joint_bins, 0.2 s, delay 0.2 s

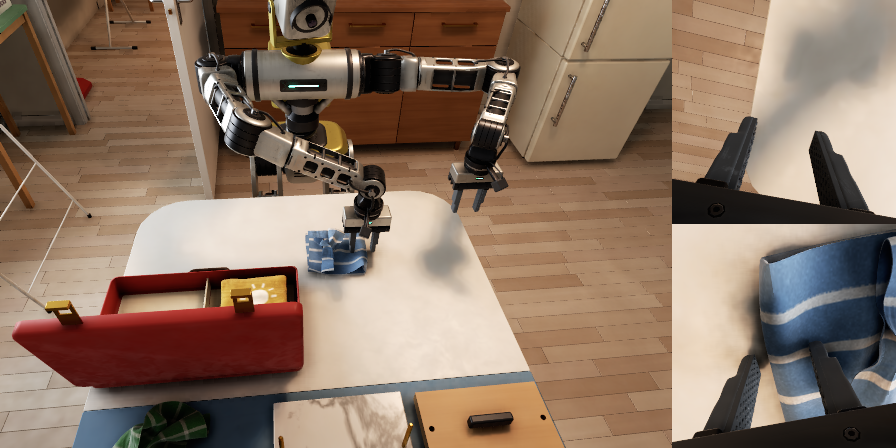R joints 93 -14 -113 70 102 -70 82, 393 128 18, 0 -2 -100, 0 -100 2, 42. L joints 107 82 -108 113 92 -88 30, 367 386 116, 0 0 -100, 0 -100 0, 45. Torso joints 347. Base. Camera 1170 -54 841, -72 10 -68, 11 99 3

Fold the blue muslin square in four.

128 128 128 128 128 128 128 98 128 128 128 128 128 128 128 104 128 128 128 128
